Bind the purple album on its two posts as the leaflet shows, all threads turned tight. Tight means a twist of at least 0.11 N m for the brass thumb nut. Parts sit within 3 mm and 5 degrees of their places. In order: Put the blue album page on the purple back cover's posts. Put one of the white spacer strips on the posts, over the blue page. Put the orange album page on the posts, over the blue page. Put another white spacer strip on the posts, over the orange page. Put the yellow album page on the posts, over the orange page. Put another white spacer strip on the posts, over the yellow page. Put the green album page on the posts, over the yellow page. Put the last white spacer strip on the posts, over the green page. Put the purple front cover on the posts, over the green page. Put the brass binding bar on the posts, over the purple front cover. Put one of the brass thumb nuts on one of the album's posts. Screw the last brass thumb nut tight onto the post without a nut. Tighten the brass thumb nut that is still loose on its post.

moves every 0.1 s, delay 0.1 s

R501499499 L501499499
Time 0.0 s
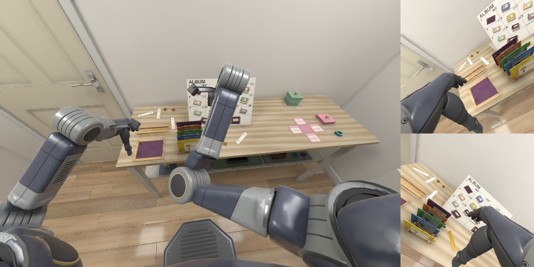C551 R513596361500600500487500599096t515488623i521606624m504606625r487607622l472604602e493593284 L432607332500600500513500401096t515512623i521394624m504394625r487393622l472396602e387597261

hold
R502496500501501501500
R502492503503502502500e503501504
R502486505504502502500e506502508
R503481507506503502500e507501511
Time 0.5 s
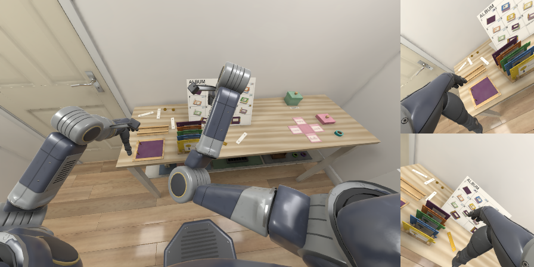C551 R513594362499600502488498599096t515488623i521606624m504606625r487607622l472604602e493593285 L432607332500600500513500401096t515512623i521394624m504394625r487393622l472396602e387597261

R503476508507504503500e508501512
R503472509508505504500e511501515
R502469509510505505500e513502516
R502466508511505505500e515502518
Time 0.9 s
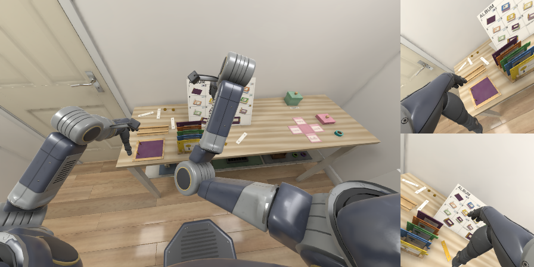C551 R514584367495599512494487599096t515488623i521606624m504606625r487607622l472604602e497594290 L432607332500600500513500401096t515512623i521394624m504394625r487393622l472396602e387597261

R501464507511505505500e518501520
R499463506511505505500e520501520
R498464504511504505500e523501521
R496467502511503505500e526502521
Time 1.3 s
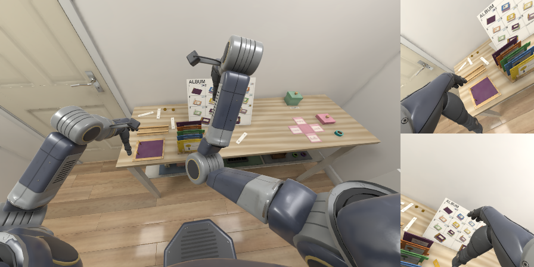C551 R513568371490595529504471596096t515488623i521606624m504606625r487607622l472604602e505594299 L432606332500600500513500401096t515512623i521394624m504394625r487393622l472396602e387597261

R494470500510502504500e528502520
R492473499509501503500e530500520
R490478498509500503500e533501519
R487484497508498501500e536499519
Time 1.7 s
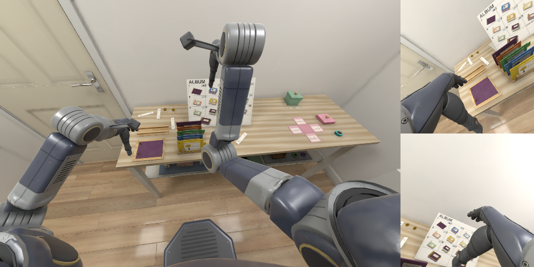C551 R510554372486589544509457590096t515488623i521606624m504606625r487607622l472604602e517594308 L432607332500600500513500401096t515512623i521394624m504394625r487393622l472396602e387597261

R485489497506496500500e538496518
R485496497503494498500e540494517
R486504497501492497500e543491515
R488512497498491495500e544491512
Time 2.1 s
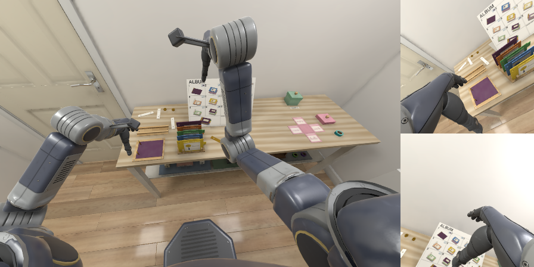C551 R503549372484584551504449586096t515488623i521606624m504606625r487607622l472604602e534593316 L432606332500600500513500401096t515512623i521394624m504394625r487393622l472396602e387597261

R491520497496492494500e544490509
R495528496493493494500e544490506
R500534496490493494500e543488503
R505538495488495494500e541489500
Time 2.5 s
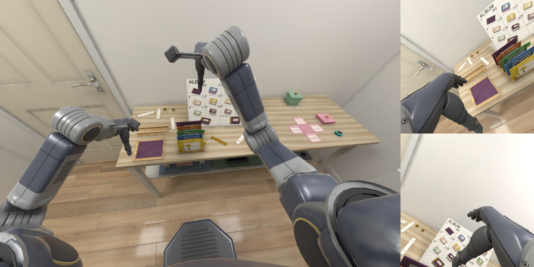C551 R498558370486589544490455588096t515488623i521606624m504606625r487607622l472604602e553588321 L432606332500600500513500401096t515512623i521394624m504394625r487393622l472396602e387597261

R511541494486498494500e538490497
R514540493486499495500e535490495
R516538491486500496500e532491494
R518535491487502496500e527492494
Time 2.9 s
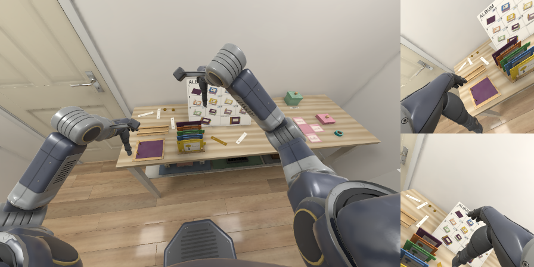C551 R502577368493597525482475595096t515488623i521606624m504606625r487607622l472604602e570584320 L432607332500600500513500401096t515512623i521394624m504394625r487393622l472396602e387597260

R518531491488503497500e522492494
R516526491489502498500e518494494
R513520492492502498500e514495495
R510514494494502498500e509496497
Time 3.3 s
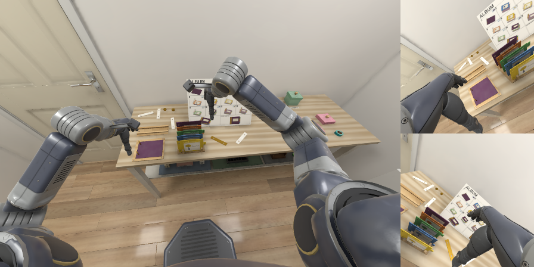C551 R510591363498600506485494599096t515488623i521606624m504606625r487607622l472604602e581580317 L432606332500600500513500401096t515512623i521394624m504394625r487393622l472396602e386597261

R506508496496501499500e505498498
R503503498e502499499
hold
hold
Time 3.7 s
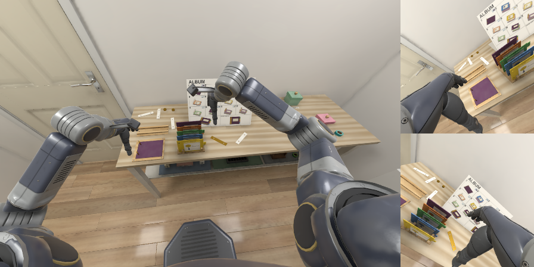C551 R513596361500600500486500599096t515488623i521606624m504606625r487607622l472604602e584580316 L432607332500600500513500401096t515512623i521394624m504394625r487393622l472396602e386597261

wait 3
R501499498
hold
hold
R500499499
B503502504
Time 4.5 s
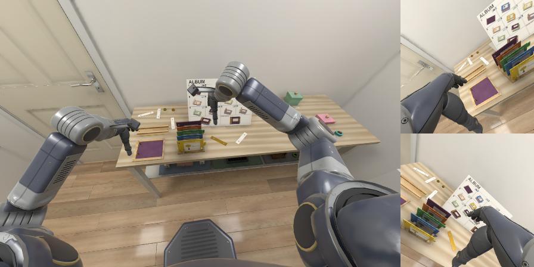C551 R513596361500600500486500599096t515488623i521606624m504606625r487607622l472604602e584579316 L432607332500600500513500401096t515512623i521394624m504394625r487393622l472396602e386597261

B511506513
B521512524
R497501502 B529517534
B537522543
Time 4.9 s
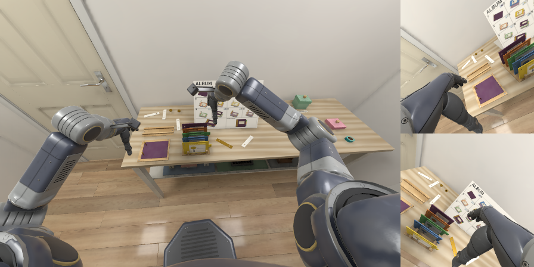C551 R512596362500600500486500599096t515488623i521606624m504606625r487607622l472604602e585580315 L431606333500600500513500401096t515512623i521394624m504394625r487393622l472396602e387597262

B543526551
B547529557
B549531560
B550532561
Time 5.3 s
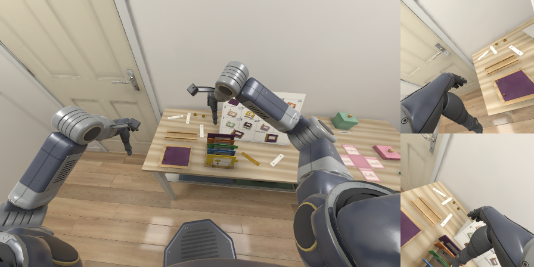C551 R513596361500600500486500599096t515488623i521606624m504606625r487607622l472604602e584579315 L432607332500600500513500401096t515512623i521394624m504394625r487393622l472396602e386597260

B549531560
B546529556
B542526551
B536522544
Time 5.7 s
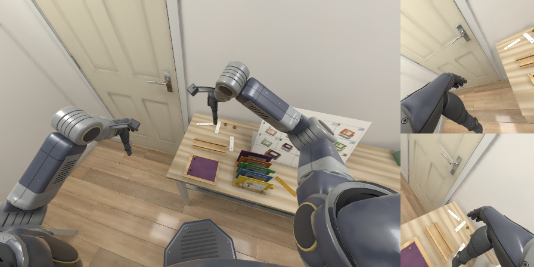C551 R513596361501600500486500599096t515488623i521606624m504606625r487607622l472604602e588579311 L432607331500600500513500401096t515512623i521394624m504394625r487393622l472396602e389597260

B529517535
B521511524
B511506513
hold
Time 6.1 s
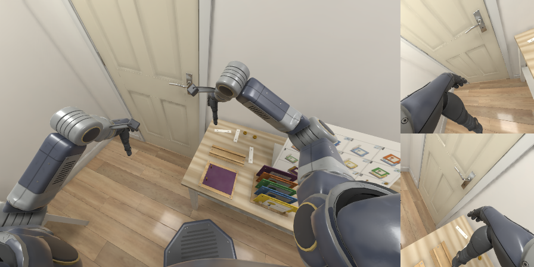C551 R513596361501600500486500599096t515488623i521606624m504606625r487607622l472604602e587579314 L432607331501600500513500401096t515512623i521394624m504394625r487393622l472396602e388597259

hold
hold
hold
hold
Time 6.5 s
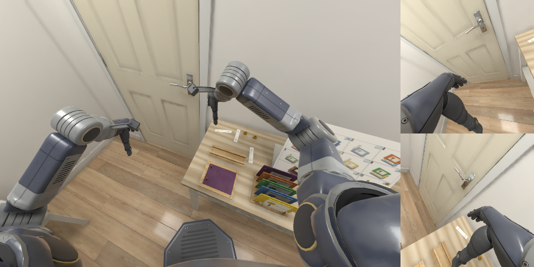C551 R513595361500600500486500599096t515488623i521606624m504606625r487607622l472604602e584579316 L432606332500600500513500401096t515512623i521394624m504394625r487393622l472396602e386597261

hold
hold
hold
R501499498 L501499498
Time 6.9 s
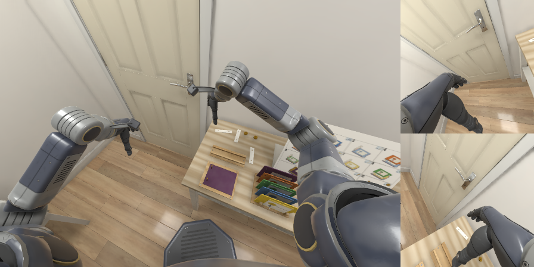C551 R513596361500600500486500599096t515488623i521606624m504606625r487607622l472604602e584579316 L432607332500600500513500401096t515512623i521394624m504394625r487393622l472396602e387597260

Lr500501500
Li501500500m501500500r500518501l500505503
Li502500500r500547490l503533506
Li502500500m502500500r502562461l507560489
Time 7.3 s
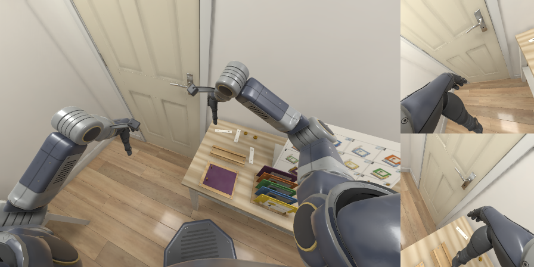C551 R513596361500600500486500599096t515488623i521606624m504606625r487607622l472604602e584579316 L432607332500600500513500401096t515512623i522395624m505394625r487406623l472400604e387597261

Lr503543450l507556460
Lr502517459l502528455
Lr501502481l500503472
Lr500500494l501499492
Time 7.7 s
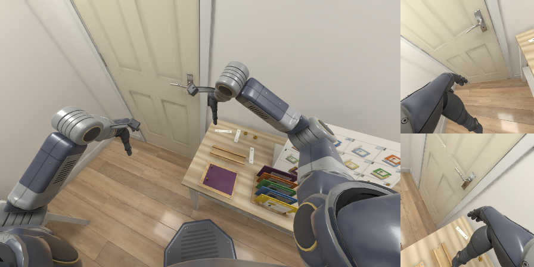C551 R513596361500600500486500599096t515488623i521606624m504606625r487607622l472604602e584579316 L432607332500600500513500401096t515512623i523394624m506394625r490460570l478462566e386597261

Lr500500498l501500496
Le494491499
Le487480497
Le485475496
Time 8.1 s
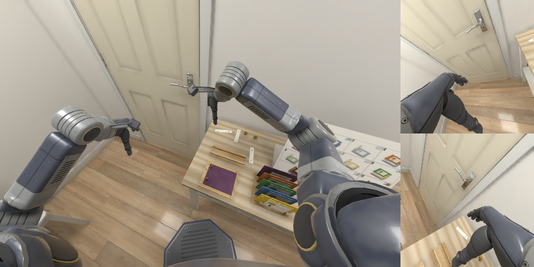C551 R513596361500600500486500599096t515488623i521606624m504606625r487607622l472604602e584579316 L432607332500600500513500401096t515512623i523394624m506394625r490460567l479461560e385596260

Le488478497
hold
hold
hold
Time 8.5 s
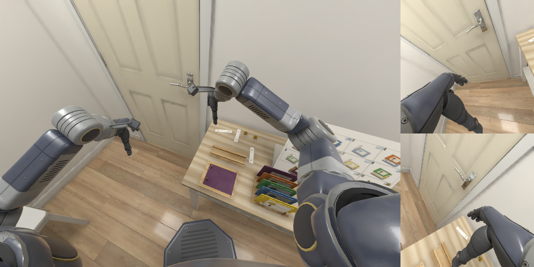C551 R513596361500600500486500599096t515488623i521606624m504606625r487607622l472604602e584579316 L432606332500600500513500401096t515512623i523394624m506394625r490460567l479461560e381587259

Rm500499500
Ri498500500m500488501r500494501l500499500
Ri496500500m500457488r500467498l502482507
Ri495500500m501443464r502439474l505451500
Rm502458455r502446453l507438474
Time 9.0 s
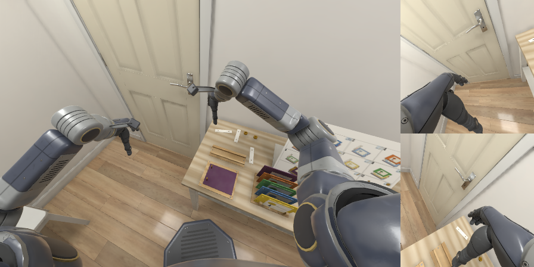C551 R513596361500600500486500599087t515488623i518605624m504574620r487583622l473592607e584579316 L432606332500600500513500401096t515512623i523394624m506394625r490460567l479461560e381587259

Ri498500500m502482467r504472453l505458454
Rm501496486r502494474l503487462
Rm500498493r500499492l501500483
Rm500499495r500500494l501500494
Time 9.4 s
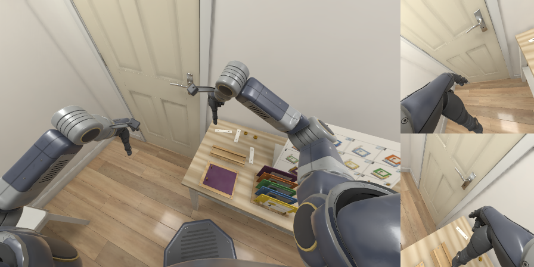C551 R513596361500600500486500599072t515488623i515605624m506544578r490540571l478539564e584579316 L432606332500600500513500401096t515512623i523394624m506394625r490460567l479461560e381587259

R507499498500499500500t500507501i500493501l500500496 L508502497500501498500t500493501i500511501m500508500
R520499496500497500500t500512501i500489501 L522506493499503493500t500488501i500515501m500512500e505508502
R529498494500495500500t500513501i500487501 L533509490499504490500t500488501i501513500m500512500e508513503
R533498493500495500500t500511497i500486491 L537511489499504489500t500488500i501511500m500512500e510517502
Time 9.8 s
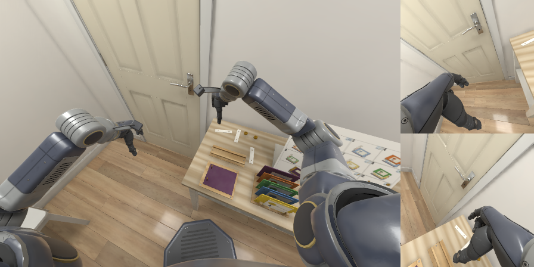C551 R518596360501600500483500599057t515497624i515596625m506543574r490540566l478539560e588580314 L439609330507600499510498401082t515503624i523408625m506403625r490460567l479461560e382589259

R533499493500495500500t500511491i500486486 L537511490499504489500t500487500i500512500m500512500e511518503
R531498493500495500500t501513483i501489484 L536511490499504489500t500487500i500512500m500512500e512518502
R531498494500495500500i501490491 L535512490498504489500t500488500i500512500m500512500e513519500
R531498494500495500500t500511491i501491496 L535512490498504489500t500489500i500512500m500512500e513520499
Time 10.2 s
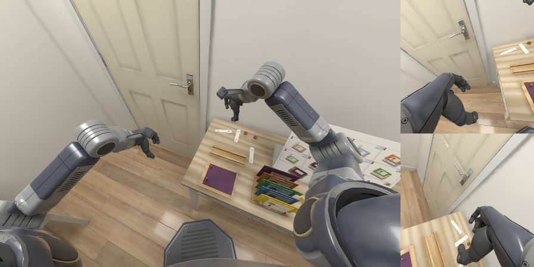C551 R532595358500600500475500597032t517513612i516578610m506543574r490540566l478539559e598584304 L455614326524597496504495400053t515488624i524422625m506418625r490460567l479461560e386597260

R531499493500495500500t499502499i500499499 L536511489499504489500t500490500i500512500m500512500e514520498
R532499493500495500500t500509497i501494497m500500498r500500498l501500498 L536511489499504489500t500491500i500512500m500512500e514520496
R532498494500495500500t500503499i500498500m500501500r500500501l501500500 L535512490499504489500t500490500i500506500m500512500e515519495
R531498494500495500500t501503499m500500501r500500501 L535512490499504489500t500490500i500504500m500505500e516519494
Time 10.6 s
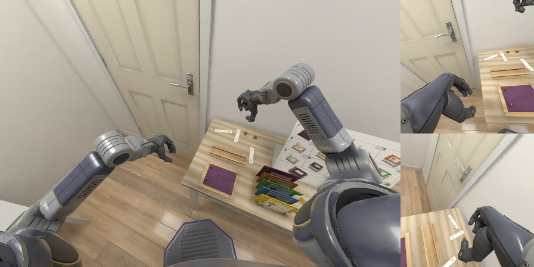C551 R547595356500600500468500595020t516522606i517570606m506543573r490540565l479539558e606587294 L472619322539592492496493400025t515476625i524437626m506434626r490460567l479461560e392606259

R530498494499495500500i500498500m500500501r500500501l500500501 L535512490499504489500t500496500i500502500m500504500e517519493
R531498493499495500500t501508498i502491497m500500497r500500497l500500498 L535512490498504488500t500496500e517518492
R531499493500495500500t500501500i500501500m500500501r500501500l500500501 L535512490498504488500t500496499i499503499m500504499r500499499l500500499e517517492
R531498494500495500500t500499500m500500501r500500501l500500501 L535512490499504489500t500498500i500501500m500501500
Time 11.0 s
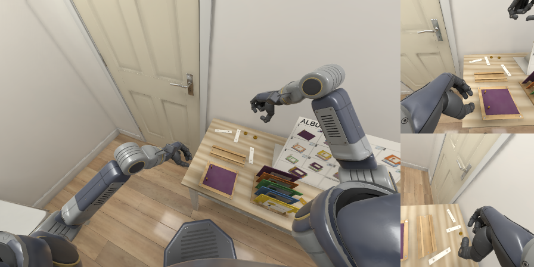C551 R561594353500600500460500592013t517527605i518565606m506544572r490540565l479539558e611589284 L488624318554583486488491401014t515468625i524440626m506439626r490460567l479461560e400614256

R531498494500495500500t500496501 L535512489499504489500i500499500
R530498493500495500500 L535512490499504489500i500499500m500499500
R530498493500495500500 L535512490499504489500
R531498494500495500500 L535512490499504489500
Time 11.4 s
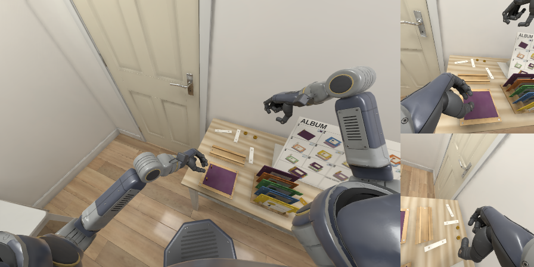C551 R576593351500600500452500588019t517523606i517570607m506544574r490540566l479539560e614591275 L507630313568571480480492402012t515467625i523440625m506440625r490459566l479461559e410623251

R530498494500495500500e505497488 L535512490499504489500
R530498493500495500500e506495489 L535513490499504489500
R524498494500496499500 L535513490499504488500
R511499497 L535512490498504488500
